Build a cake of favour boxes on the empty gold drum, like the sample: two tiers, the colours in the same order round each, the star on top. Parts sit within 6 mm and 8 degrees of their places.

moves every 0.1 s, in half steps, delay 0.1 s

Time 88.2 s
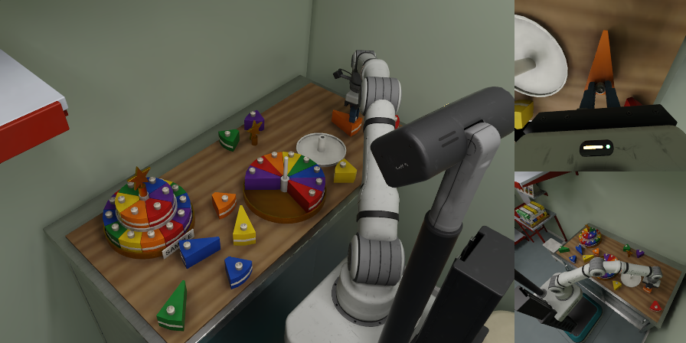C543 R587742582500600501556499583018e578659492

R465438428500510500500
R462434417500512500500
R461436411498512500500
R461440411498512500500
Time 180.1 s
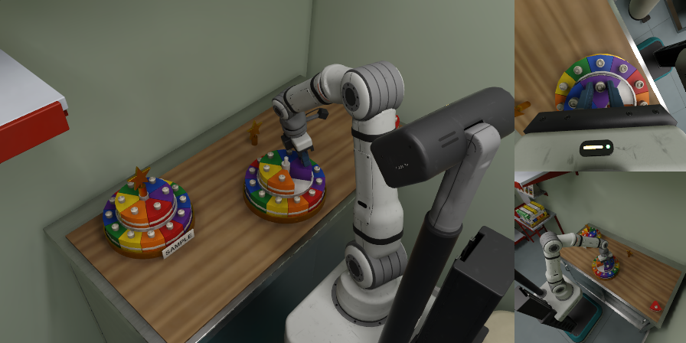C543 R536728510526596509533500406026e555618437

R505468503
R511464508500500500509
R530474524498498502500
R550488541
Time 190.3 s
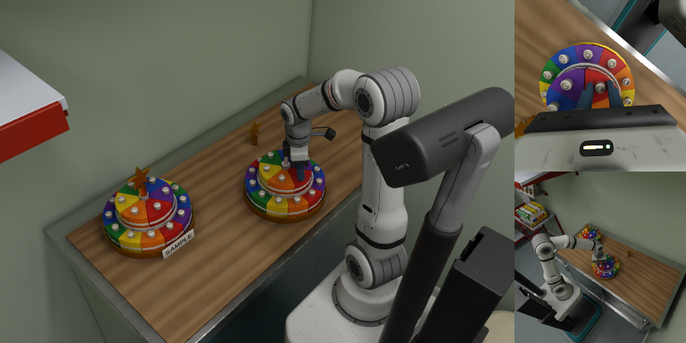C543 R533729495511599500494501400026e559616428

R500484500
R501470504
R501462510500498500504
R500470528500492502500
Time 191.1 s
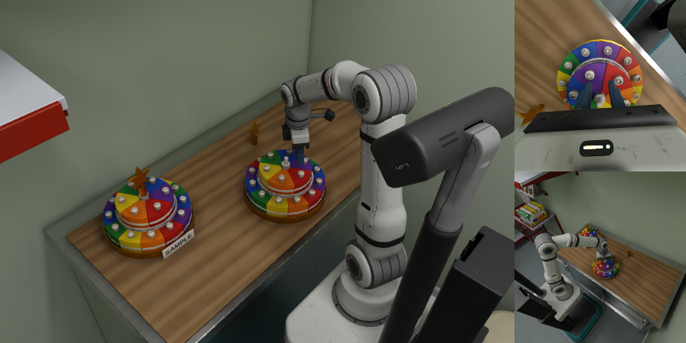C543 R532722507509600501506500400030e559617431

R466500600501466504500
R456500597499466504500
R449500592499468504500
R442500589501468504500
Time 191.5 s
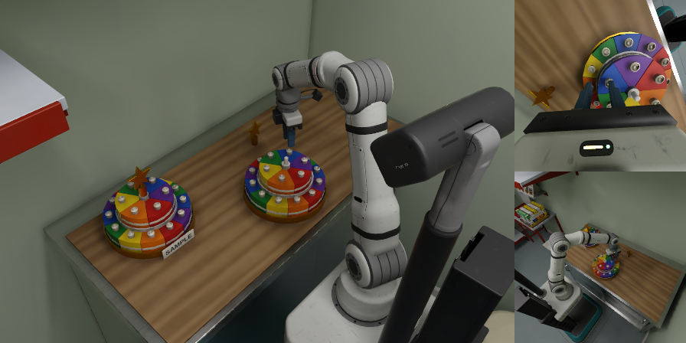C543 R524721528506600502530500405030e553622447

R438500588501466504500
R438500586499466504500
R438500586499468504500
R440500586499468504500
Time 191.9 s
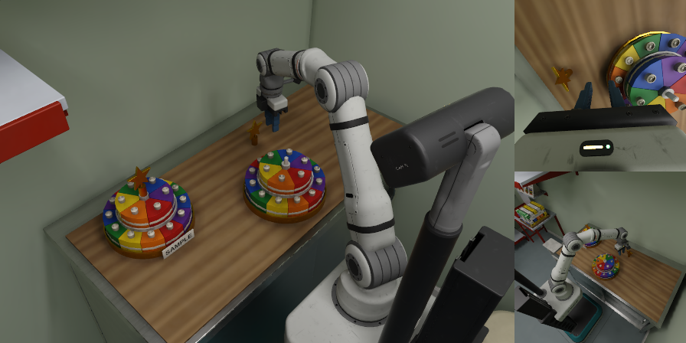C543 R511721546503600502552500415030e546632462

R443500583499468504500
R454506573499472504500
R466512559498478502500
R479522537500486502500
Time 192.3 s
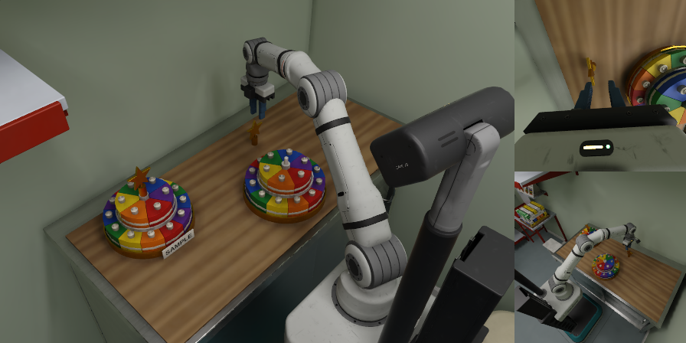C543 R500722562501600500569500428030e538646477

R489530520
R497524507
R500510502500500500500
R500504500
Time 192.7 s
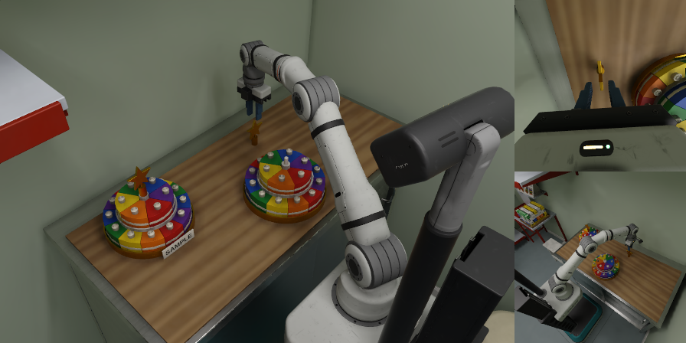C543 R498727566500600501572500431030e536654482

hold
hold
hold
R502514500
R502534500500498500500
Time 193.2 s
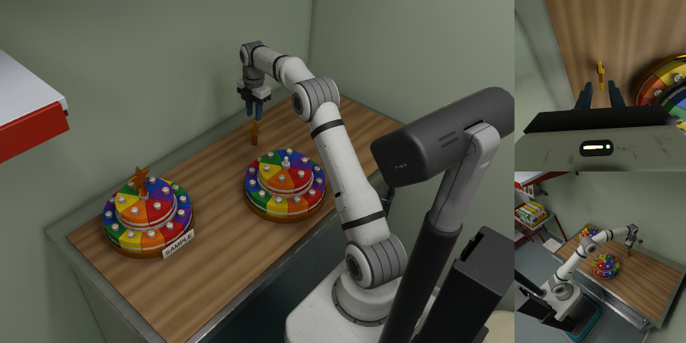C543 R498727566500600500572500431030e536654483

R500552500
R500558500
R500554498
R500546500500500500489
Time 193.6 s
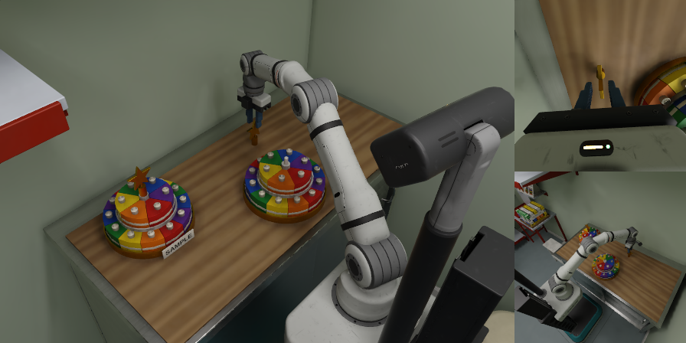C543 R498737566500600500573500431030e535656484

R500532500
R500518500
R502506500
hold
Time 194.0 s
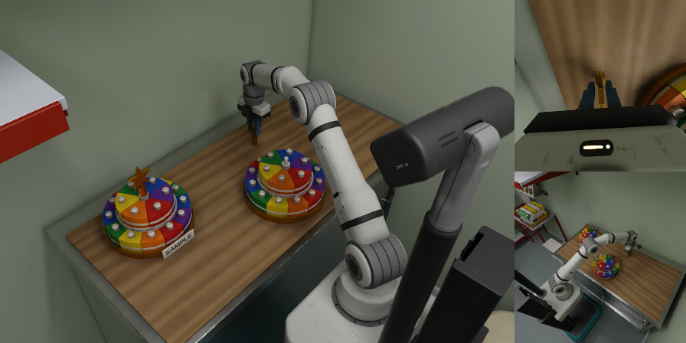C543 R498744566500600500573500431019e535658485

R500500500
R500498500502500500488
hold
hold
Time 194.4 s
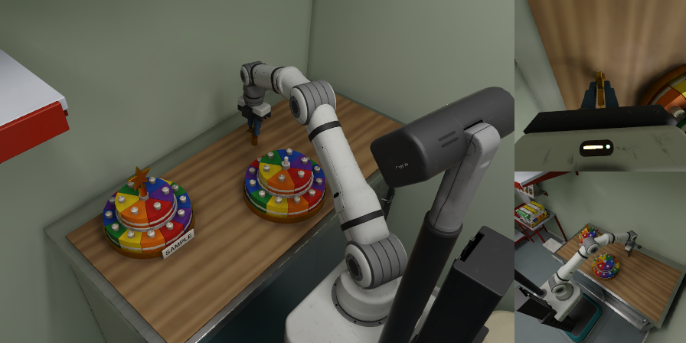C543 R498744566500600501573500431010e535658485

R500500498
hold
hold
hold
R500494500
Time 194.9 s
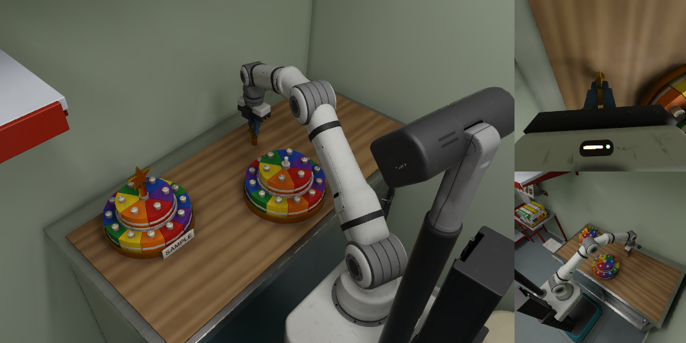C543 R498744566500600501573500431008e535658485

R502484498
R504464487
R510444474
R518428455
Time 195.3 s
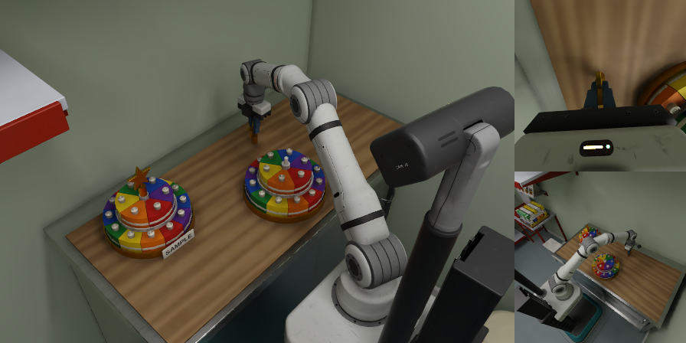C543 R498741565500600501573500431008e535656484

R524424440
R528426427
R529428423498500500500
R531430423
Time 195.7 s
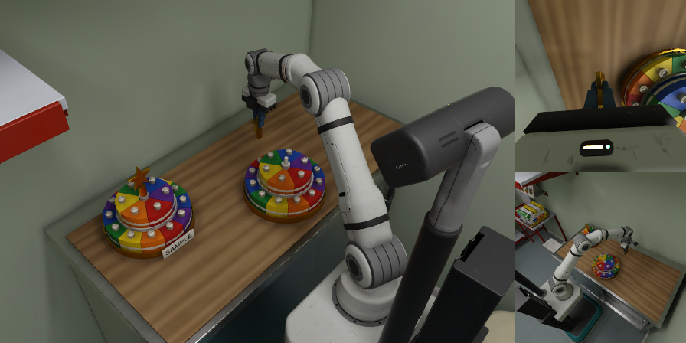C543 R503726554500600501573501431008e540641472

R531432423
R531432421
R531434419
R532444415
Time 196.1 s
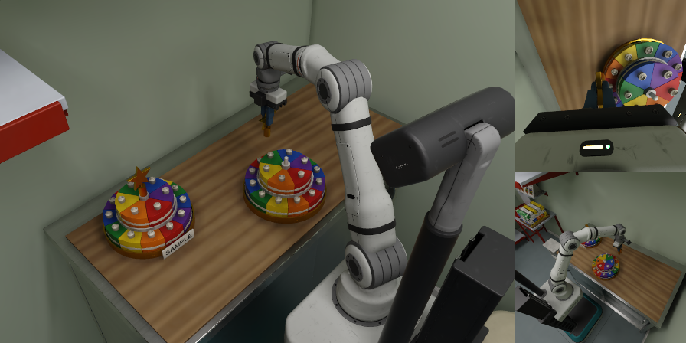C543 R509712537500600501573501432008e547628456

R534456412
R535474408
R535488410
R531496423
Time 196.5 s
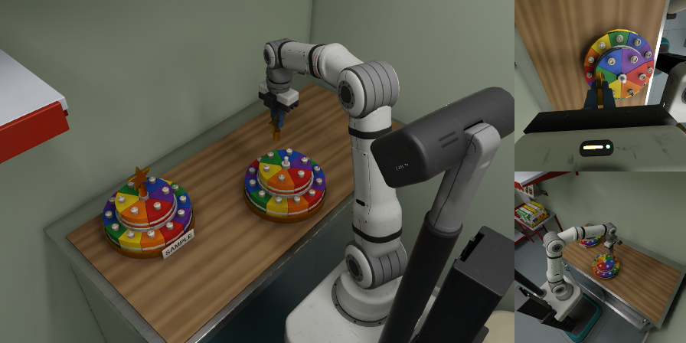C543 R516703519500600501573501431008e555619438

R524498442
R513500466
R506502483
R501510496
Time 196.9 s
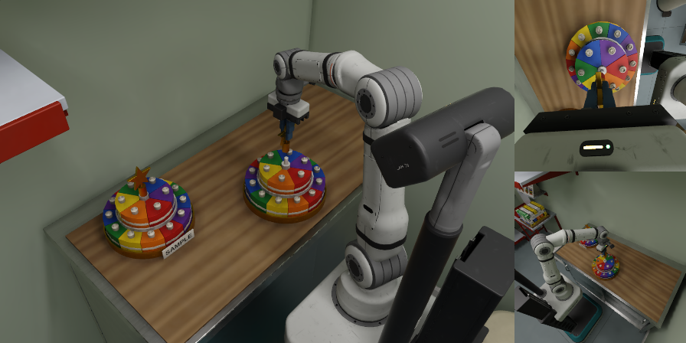C543 R522702506500600501573501431008e560616427

R502516500
R500516500
hold
R500504500
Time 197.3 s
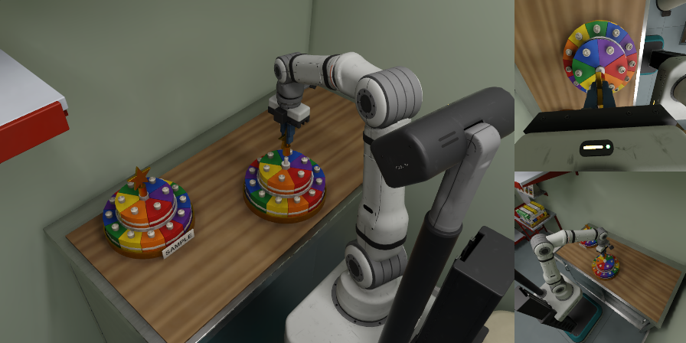C543 R522705506500600500573500431008e560616427

hold
hold
hold
R500506500
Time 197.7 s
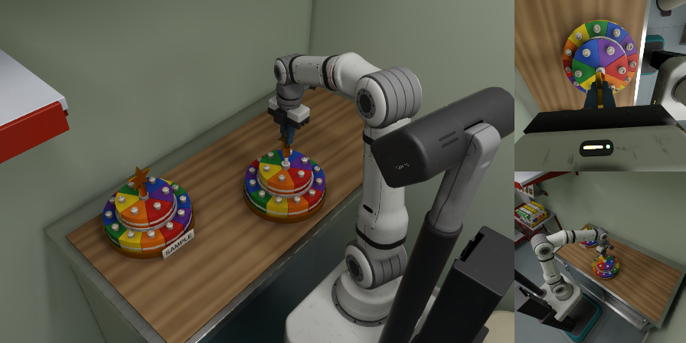C543 R522706506500600500573500431008e560616427

R500514500502502502500
R500516500
R502514500
R500514500
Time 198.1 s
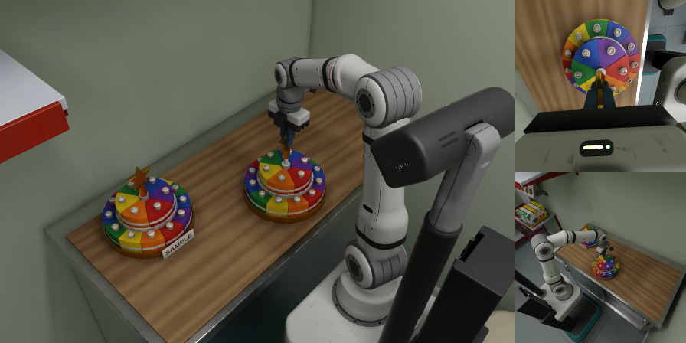C543 R522708506499600501572501431008e560616427

R500516500
R500518500
R500518500
R500516500
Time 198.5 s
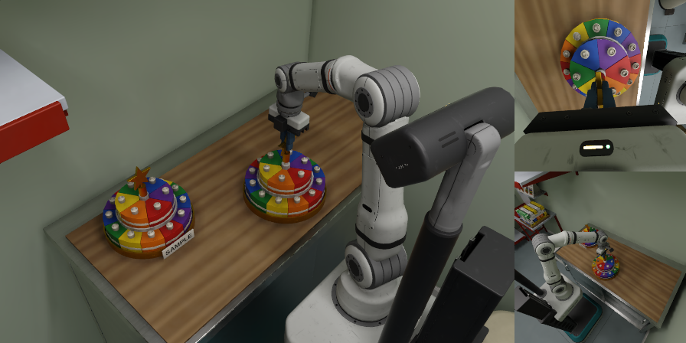C543 R522712506500600501572501431008e559616428

R500514500
R500510500
R500506500
hold
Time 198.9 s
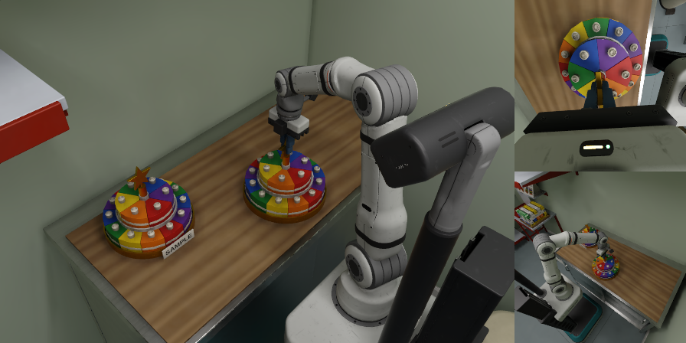C543 R522714506499600501572501431008e559616429

hold
R500502500500500500508
hold
hold
hold
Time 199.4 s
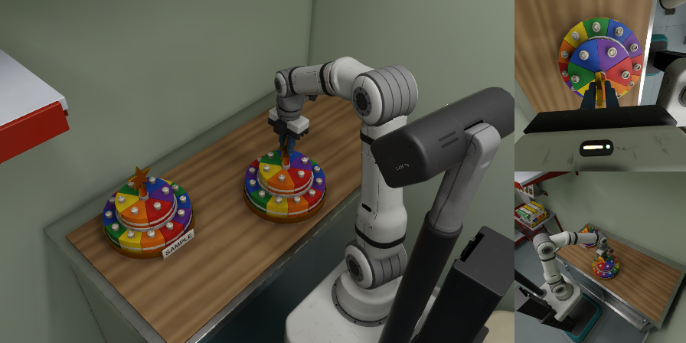C543 R522715506499600501572501431016e559616429

R500500500
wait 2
R500490500500500500519
R500478500500500500534
R500458500
R500440500500500500540
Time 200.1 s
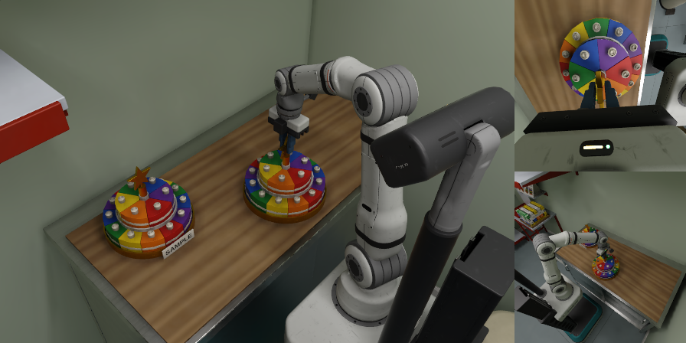C543 R522713506499600501572501431016e559616429

R500426500500500500540
R500422500500500500540
R503426493500500500540
R508432485500500500540
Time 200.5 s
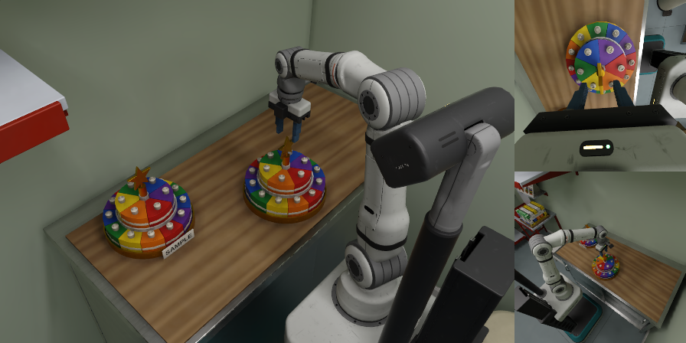C543 R522698506499600502572502431053e561615424

R512442474500500500540
R517454465498500500539
R519466461
R517476463
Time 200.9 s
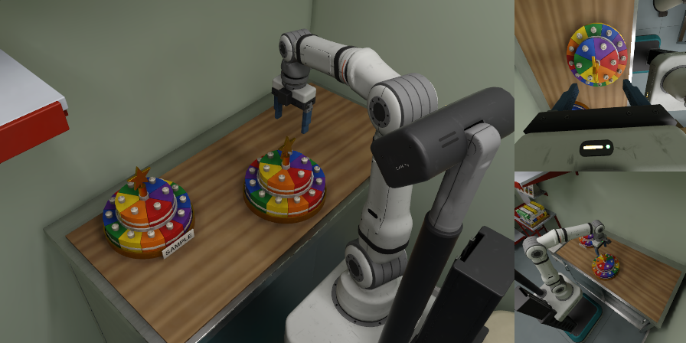C543 R524686501499600501572502431089e565614417

R514486472
R510494482
hold
R500500498
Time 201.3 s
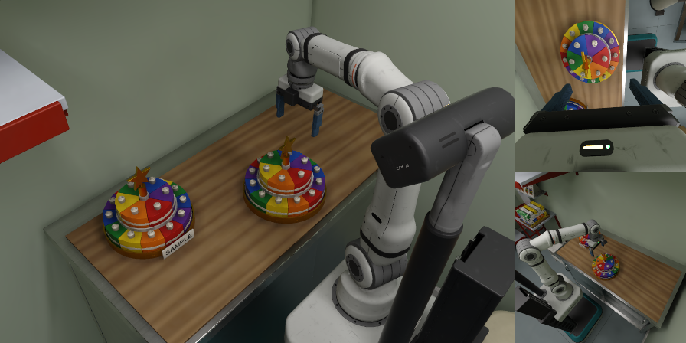C543 R527683495499600501572501431110e568614411

hold
hold
hold
hold
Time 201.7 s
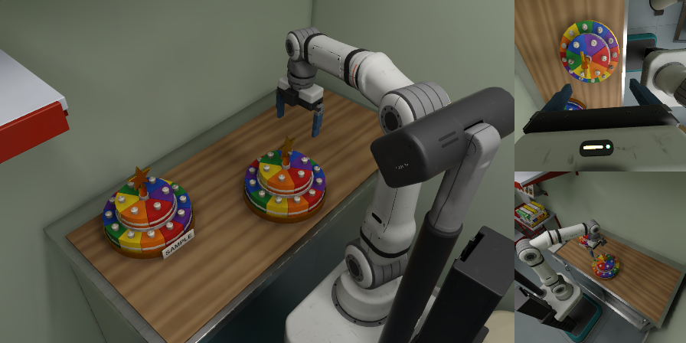C543 R527683495499600501572501431110e568614411

hold
hold
hold
hold
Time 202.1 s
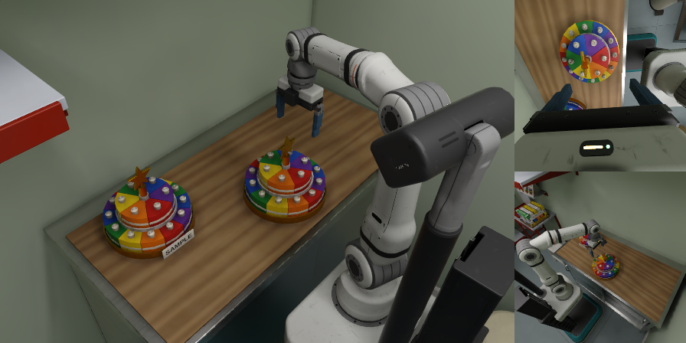C543 R527683495499600501572501431110e568614411

hold
hold
hold
hold
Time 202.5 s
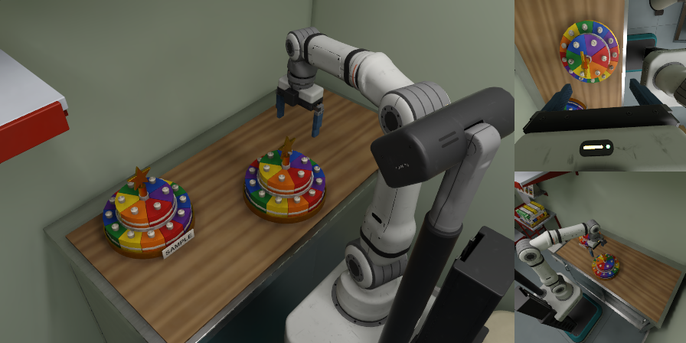C543 R527683495499600501572501431110e568614411

done
